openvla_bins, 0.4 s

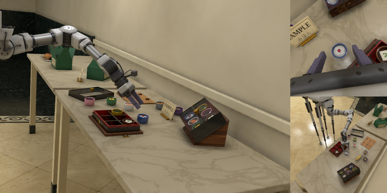R -29 37 1621, 62 78 9, -16 24 -96, 72. Base. Camera 543, 11 -96 -25

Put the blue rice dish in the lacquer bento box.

144 145 134 128 125 128 166 128 128 128
